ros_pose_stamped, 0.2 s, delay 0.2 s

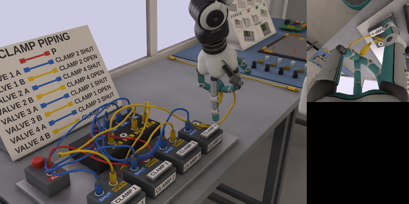R 403 68 163, 1 -41 -91, 100 1 0, 1, tips 0 -7 134, 89 -29 145, 4 7 133, -7 7 134, -89 -29 145. Base. Camera -2 843 558, 57 -69 -45, -77 -64 -1
pose: {position: {x: 0.4029, y: 0.0677, z: 0.1625}, orientation: {x: 0.690, y: 0.694, z: -0.145, w: 0.149}}
gripper: {position: 0.0011}
thumb: {thumb_x: 0.0000, thumb_y: -0.0074, thumb_z: 0.1337}
index: {index_x: 0.0891, index_y: -0.0290, index_z: 0.1454}
middle: {middle_x: 0.0044, middle_y: 0.0072, middle_z: 0.1332}
ring: {ring_x: -0.0067, ring_y: 0.0070, ring_z: 0.1341}
little: {little_x: -0.0892, little_y: -0.0293, little_z: 0.1455}
base: {forward: 0.0000, left: 0.0000, turn_left: 0.000}

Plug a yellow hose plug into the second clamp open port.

pose: {position: {x: 0.4194, y: 0.0756, z: 0.2330}, orientation: {x: 0.635, y: 0.749, z: -0.124, w: 0.140}}
gripper: {position: 0.0000}
thumb: {thumb_x: 0.0000, thumb_y: 0.0044, thumb_z: 0.1229}
index: {index_x: 0.0890, index_y: -0.0288, index_z: 0.1455}
middle: {middle_x: -0.0016, middle_y: -0.0018, middle_z: 0.1244}
ring: {ring_x: 0.0023, ring_y: -0.0029, ring_z: 0.1242}
little: {little_x: -0.0891, little_y: -0.0293, little_z: 0.1455}
